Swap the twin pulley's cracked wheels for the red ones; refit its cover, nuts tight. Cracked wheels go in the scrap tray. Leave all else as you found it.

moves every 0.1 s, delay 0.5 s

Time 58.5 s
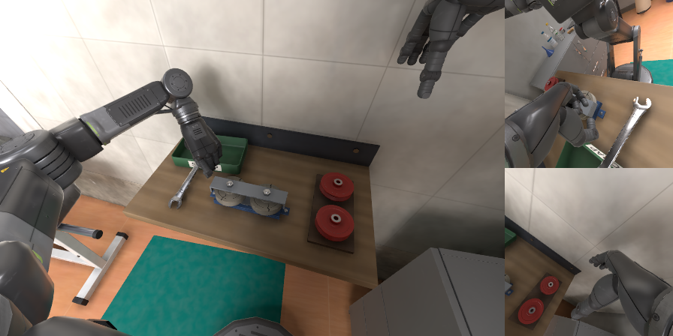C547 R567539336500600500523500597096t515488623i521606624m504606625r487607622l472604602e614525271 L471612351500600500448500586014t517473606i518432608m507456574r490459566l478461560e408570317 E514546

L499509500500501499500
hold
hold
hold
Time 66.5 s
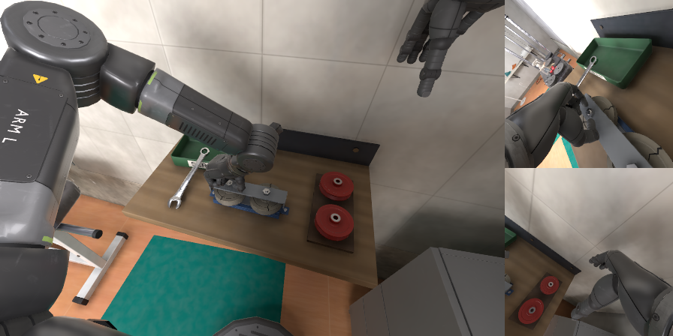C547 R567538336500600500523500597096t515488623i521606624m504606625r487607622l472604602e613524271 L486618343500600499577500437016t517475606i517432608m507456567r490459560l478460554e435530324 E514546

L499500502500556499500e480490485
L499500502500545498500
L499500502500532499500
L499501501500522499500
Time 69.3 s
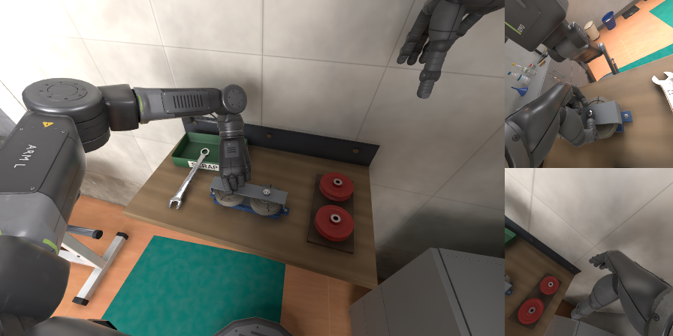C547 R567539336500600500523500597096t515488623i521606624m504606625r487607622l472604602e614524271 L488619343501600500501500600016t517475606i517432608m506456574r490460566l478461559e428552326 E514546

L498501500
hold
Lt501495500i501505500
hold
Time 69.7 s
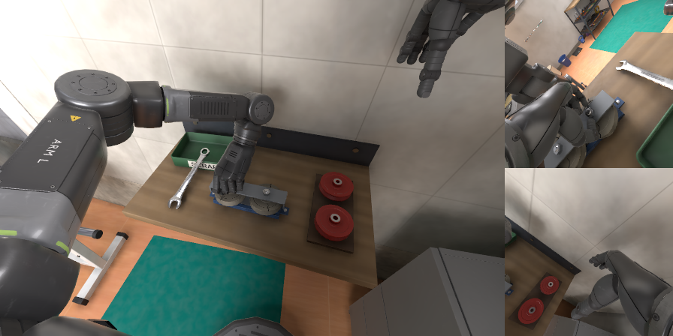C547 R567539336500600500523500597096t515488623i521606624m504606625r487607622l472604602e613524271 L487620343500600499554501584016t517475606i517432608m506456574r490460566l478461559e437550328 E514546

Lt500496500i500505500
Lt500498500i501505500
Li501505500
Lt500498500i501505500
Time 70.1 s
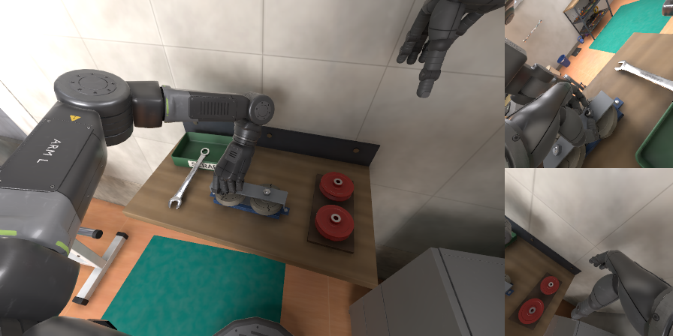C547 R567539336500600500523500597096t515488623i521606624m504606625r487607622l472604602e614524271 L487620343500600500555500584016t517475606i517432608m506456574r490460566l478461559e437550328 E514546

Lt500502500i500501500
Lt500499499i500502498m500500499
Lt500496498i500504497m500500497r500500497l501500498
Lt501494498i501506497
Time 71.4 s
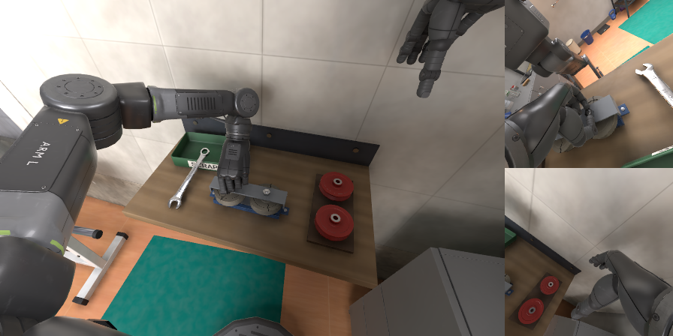C547 R567539336500600500523500597096t515488623i521606624m504606625r487607622l472604602e613524271 L487620343499600500507500600005t518468606i518440608m506456569r490460561l479461556e431552327 E514546

L497501500501443499500m500499498r500499499l500499498e471479482
L497501500501450499500
L497501499500459499500
L498501499500468499500r499498499e504471498
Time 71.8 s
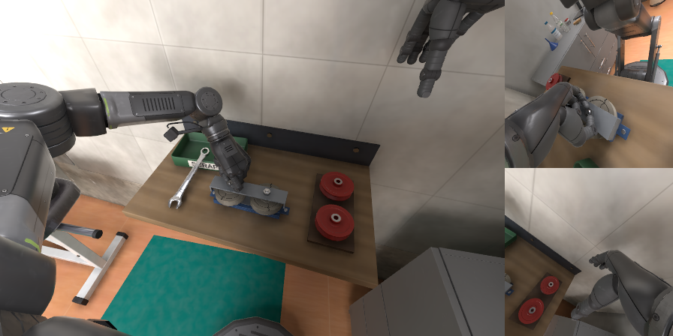C547 R567538335500600500523500597096t515488623i521606624m504606625r487607622l472604602e614524271 L488619344499600500428499569005t517468606i518440608m506456565r490460558l479460553e413552321 E514546

L498502499500474500500
L497501500501476501500
L497501499500477501500e516473505
L497502498500476500500e511491505
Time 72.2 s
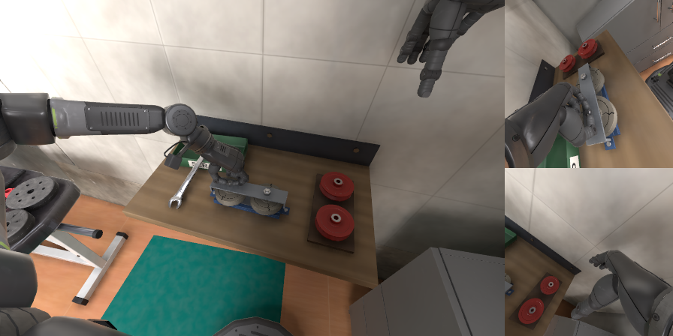C547 R567538336500600500523500597096t515488623i521606624m504606625r487607622l472604602e614524271 L487619344500600500400500502005t517468606i518440608m506455563r490459557l478459551e398546312 E514546

L498502498500473500500e502514505
L498501498500471500500e500526506
L497500500501470500500e502532508
Re512507489 L497500500501466500500e509531512
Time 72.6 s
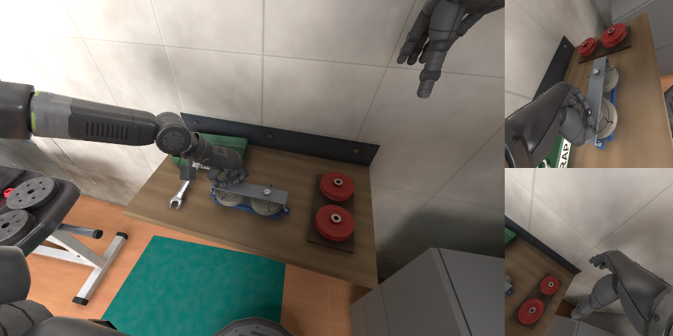C547 R567539336500600500523500597096t515488623i521606624m504606625r487607622l472604602e614525271 L487620344500600500406500466005t517468606i518440608m506455563r490457556l478459551e397538310 E514546

L497500499501456501500
L497501499501446501500
L498500498501440500500
L498500498501437500500e567505538
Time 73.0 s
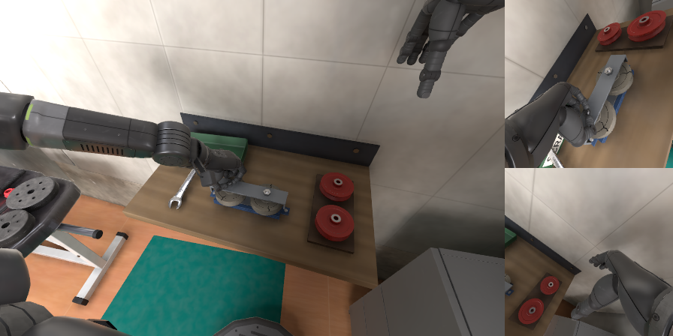C547 R567539336500600500523500597096t515488623i521606624m504606625r487607622l472604602e614524271 L487620344500600499424499435005t516467606i518440608m506455563r490457556l478459551e395541308 E514546

L498500498501436501500e574502536
L498500498500435501500e576499530
L499501497500436502500e575487523
L499500497500440502500e570471515
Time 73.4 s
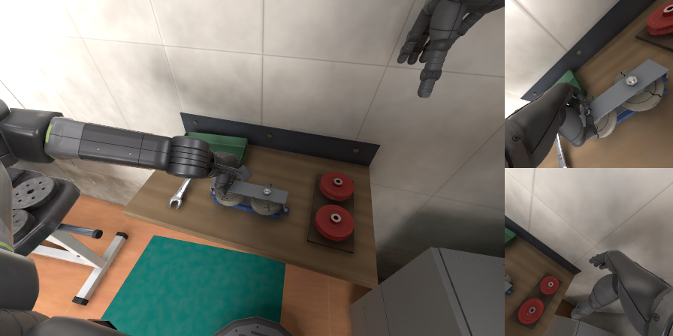C547 R567539336500600500523500597096t515488623i521606624m504606625r487607622l472604602e614524271 L486620344500600499477499403005t517467606i518440608m506455563r490457556l478459551e398550312 E514546

L499500498500454501500e557471509
L499500498500469500500e541481504
L498501498500477500500e531493504
Re512505489 L499499499500480500500e529491502
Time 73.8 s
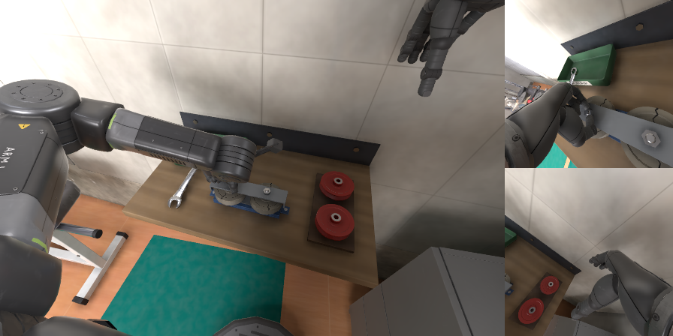C547 R567538336500600500523500597096t515488623i521606624m504606625r487607622l472604602e613524271 L486619343501600500559499420005t517467606i518440608m506455563r490457556l478459551e418552323 E514546

L499501499500480501500e527492501
L500500498500481500500e537473497
L499500499500486500500e537469495
hold
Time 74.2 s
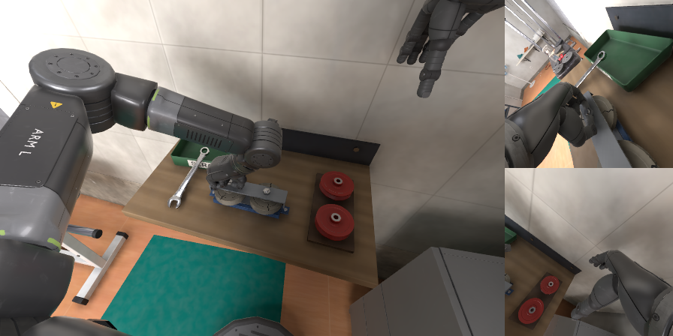C547 R567539335500600500523500597096t515488623i521606624m504606625r487607622l472604602e613524271 L486619343500600500594500465005t517467606i518440608m506455563r490457556l478459551e434543327 E514546

hold
hold
hold
Lt500498499i501504498
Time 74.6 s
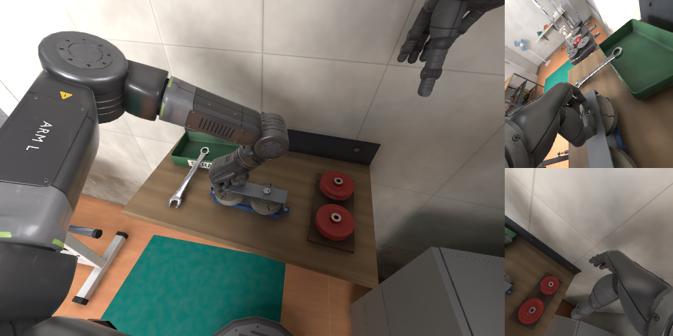C547 R567538335500600500523500597096t515488623i521606624m504606625r487607622l472604602e614525271 L487620342500600500600500492005t518467606i518440608m506455563r490457556l478459551e441538327 E514546

L498500499500501500500t500499500i500501500
Lt500501500i500499500
L498499499500502500500t500502500i500499500
L498499499500507500500t500503500i500498499
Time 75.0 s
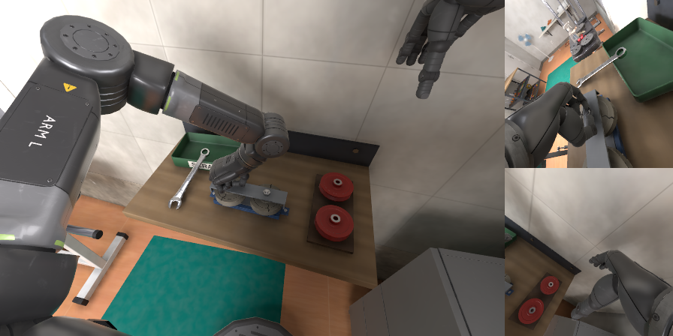C547 R567539336500600500523500597096t515488623i521606624m504606625r487607622l472604602e614525271 L487620343500600500600500495005t517467606i518440608m506455563r490457556l478459551e444533326 E514546

L498498500500515500500t500503501i500498500
L497498501500533500500t500506501i499493499m500501503r500501502l500501501e505486496
L497498501500550499500t499504500m500501507r500501504l500501503e493489496
L497499501500560499500m500502507r501503505l501503504e476501498
L497500501500562499500t500500499i500499500m500500506r500501506l501501506e466506497
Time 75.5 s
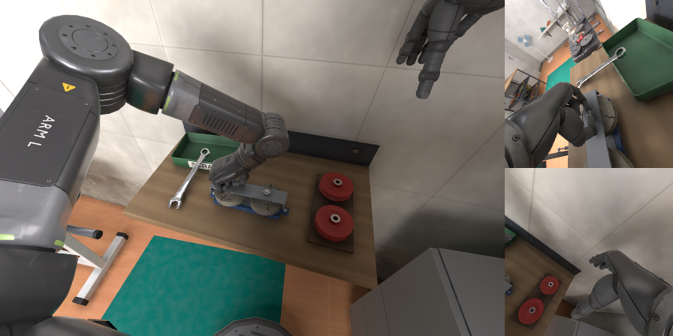C547 R567539336500600500523500597096t515488623i521606624m504606625r487607622l472604602e613525271 L487620343500600500600500493007t518469606i518439608m506455563r490457556l478459551e444533326 E514546

L497501501501562499500m500500505r500500504l501500504e461508494
L498501502501563500500r500500504l501500503e455510490
L499500502501562500500r500500502l500500502e449517486
L499501502500562500500r500500502
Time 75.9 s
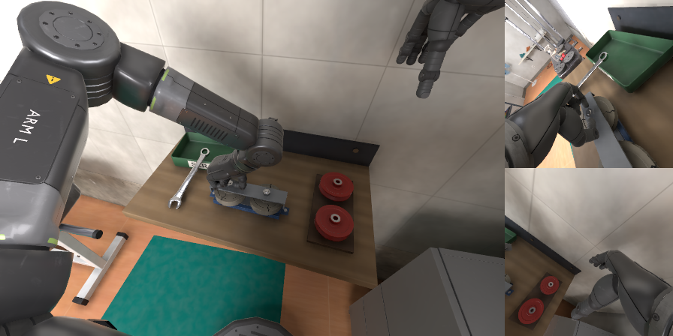C547 R567539336500600500523500597096t515488623i521606624m504606625r487607622l472604602e613524271 L486618343500600499589500455015t517474607i517433608m506456566r490458558l478459552e440529325 E514546

L499501502500559499500r500500501l500500501
L499501502500556499500e480492485
L499501502500545499500
L499500502500532499500
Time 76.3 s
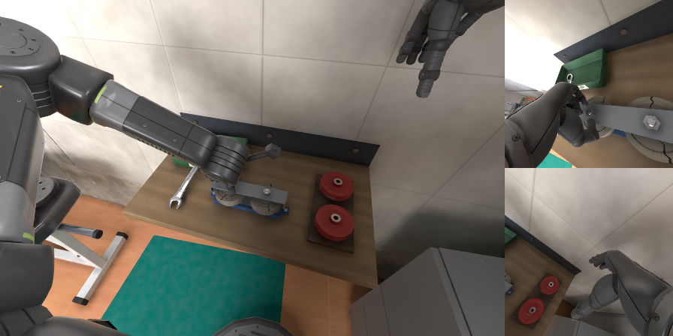C547 R567539336500600500523500597096t515488623i521606624m504606625r487607622l472604602e614524271 L486618343500600500525500403015t517474606i517432607m506457573r490459564l479461558e419533321 E514546

L499500501500522499500e512482503
L498500501500519499500
L497500501500518500500
L497500502500518500500e524477507
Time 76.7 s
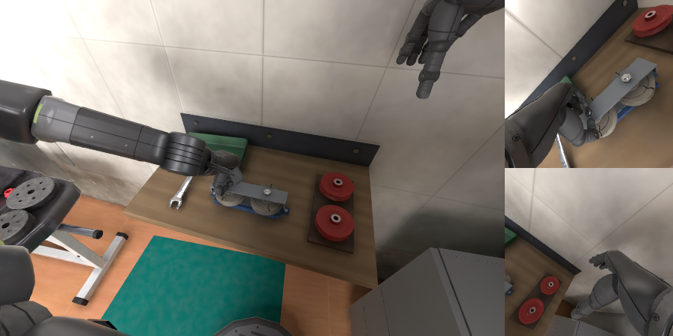C547 R567539336500600500523500597096t515488623i521606624m504606625r487607622l472604602e614525271 L487619344499600500447499415015t517474606i517432607m506457574r490460566l479461559e400537311 E514546

L497500503500519500500e516490507
L499500502500520500500e502514507
L499501500499522500500
L498501500499523500500e494536507
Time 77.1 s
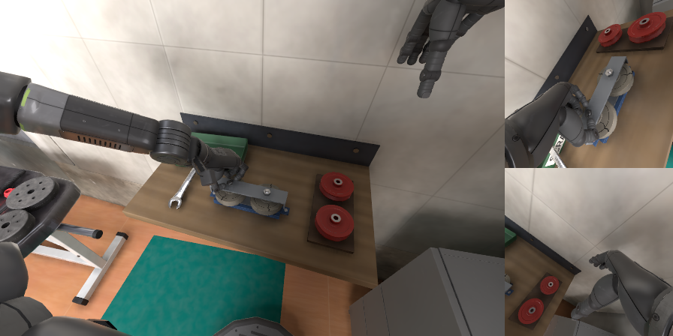C547 R567539336500600500523500597096t515488623i521606624m504606625r487607622l472604602e614525271 L487618344500600500420500441015t517474606i517432607m506457574r490460566l479461559e400531309 E514546

L498500500500524499500
L499500500500524499500
L500500500501530500500
L500501500500539500500e526513520
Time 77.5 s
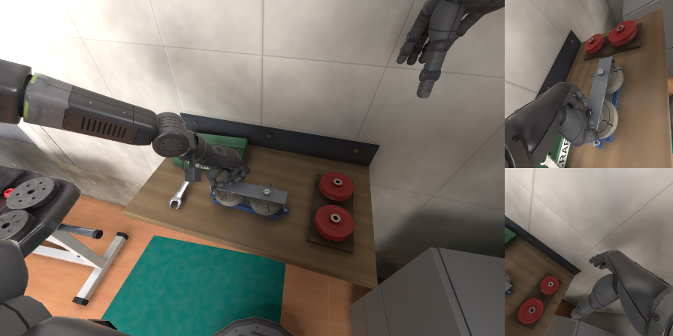C547 R567539336500600500523500597096t515488623i521606624m504606625r487607622l472604602e614525271 L487618344500600501407500462015t517474606i517432607m506457574r490460566l479461559e401530310 E514546

L500501500500549500500
L500501500500557500500e545510528
L500501499500561500500
L500501498500563500500e561504528
